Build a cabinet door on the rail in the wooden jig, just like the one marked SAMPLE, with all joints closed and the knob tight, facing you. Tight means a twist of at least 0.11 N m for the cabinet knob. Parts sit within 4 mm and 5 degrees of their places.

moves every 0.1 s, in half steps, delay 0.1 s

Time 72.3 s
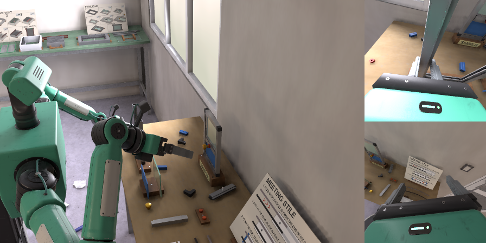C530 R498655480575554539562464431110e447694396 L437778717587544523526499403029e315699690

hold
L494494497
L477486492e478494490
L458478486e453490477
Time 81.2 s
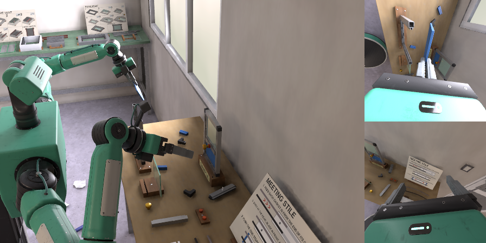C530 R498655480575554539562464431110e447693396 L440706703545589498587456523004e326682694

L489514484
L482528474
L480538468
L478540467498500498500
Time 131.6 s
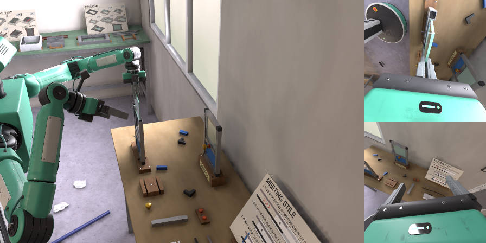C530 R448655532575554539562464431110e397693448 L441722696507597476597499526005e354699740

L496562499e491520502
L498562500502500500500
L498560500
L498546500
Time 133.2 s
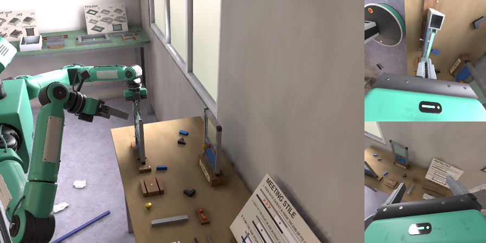C530 R448655533575554539563464431110e397694449 L441744696507597477597499526005e351707741

L498508502498500500500
L498506502
hold
L498504500
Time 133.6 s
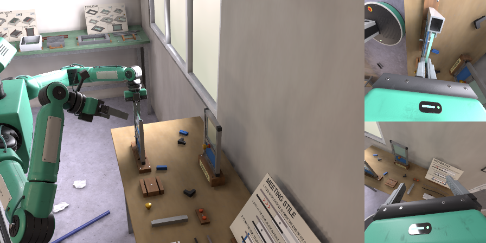C530 R448655532575554539562464431110e397694449 L441745696507597475597499526005e350708741

hold
hold
L498502500
L498500500502500500517
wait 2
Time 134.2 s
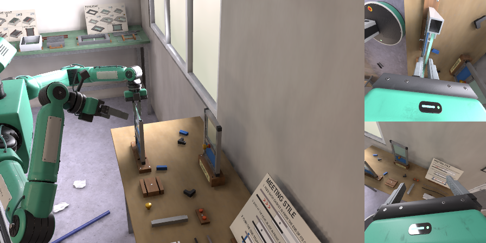C530 R448655533575554539562464431110e397694449 L441745696507597475597500526021e350708741

hold
R496500501498498500500 L496494501
R501518506488492500500 L496472501
R508538512474484499500 L495448503500502498500
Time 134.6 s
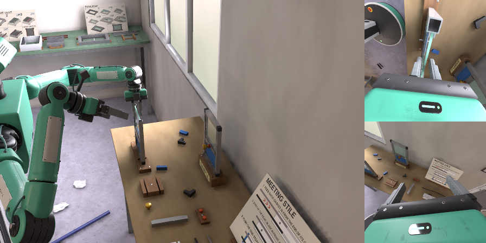C530 R448655533574554539563463432110e397694449 L441745696507597476597500526022e350708741

R517562519462476499500 L492438513503516494500
R522582524453468499500 L483442527508532491500
R523596529451464501500 L474454542511546486500e475474516
R525602531453464501500 L468466551512558482500e462478519
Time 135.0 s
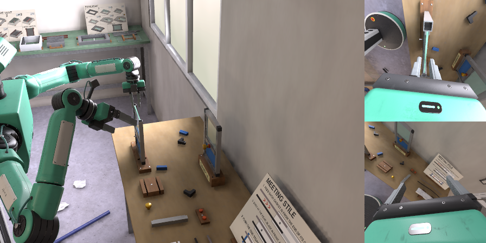C530 R453670537567565536574447458110e399696450 L439733700508597478599494511022e350704742

R526606533455462502500 L463472556514564480500
R526604533459462503460 L463476554516566481500
R527604531461462503460 L464478552517566483500
R529604530465464504460 L465480548517566483500
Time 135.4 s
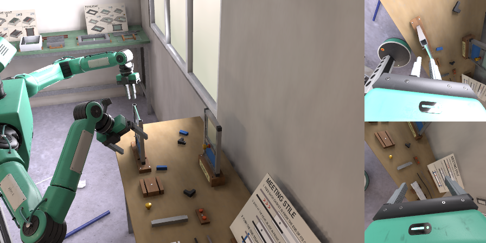C530 R458692544557576530581441498091e402702453 L432727711514598483592481465022e340700746

R529604530467464504464 L463480546517566485500
R529604532467462504500 L461482546519566485500
R527604531469462504500 L461484544521566486500
R527604531471462505500 L462486540521566488500
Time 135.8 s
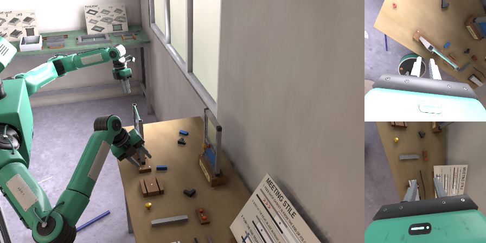C530 R465715551547585525578447535044e407709459 L425724721518598489562480424022e330698749

R527602529473460505500 L463486536521564488500
R529602530475460505500 L463488536522564490500
R527602529474460507500 L461490533524564490500
R527602529476458508500 L462492530524566492500e452486505
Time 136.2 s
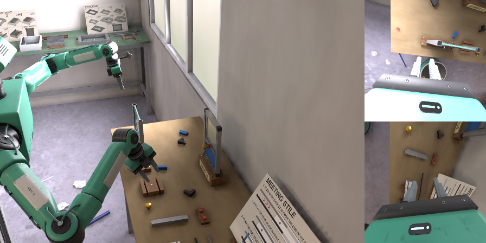C530 R471737557537591519565460565044e412716466 L418722729523597495519490402022e319697751

R529602530476456508500 L462494528524566492500
R529602530478456510500 L463496524526566493500
R527602529478454510500 L464498520526564493500
R527602529479450512500 L464500518527564495500
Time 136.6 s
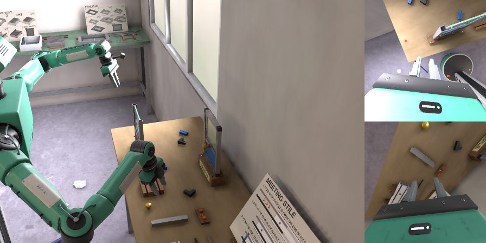C530 R478759564524596513542477588044e418722475 L410721735528596500472508404022e308694752

R527600527479448512500 L466502516529562497500
R525596527481446515500 L467502514529564497500
R524592525483444515500 L468504510529564497500
R520580522487446516500 L468508508531562500500
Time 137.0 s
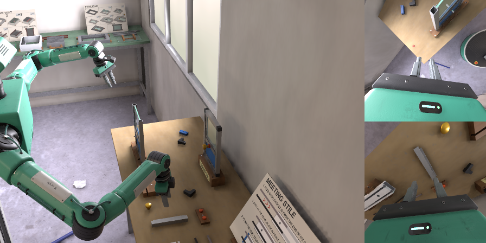C530 R483780571510599506507494600044e423727488 L404722739532595506434527430022e298692752

R515562517489456514500 L469510504531562500500
R510540510492468511500 L471510501531562500500
R506518503495482505500 L472512497532562502500
R500504500 L473512493534562502500
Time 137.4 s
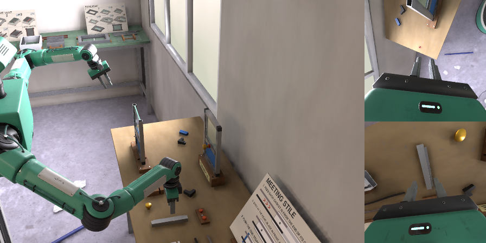C530 R487792574500600500478500598044e428729500 L398725740537592512412538473022e288690750

L476516489534562504500
L478518486534560504500
R498500498 L481520484535560507500
L483522483537560507500
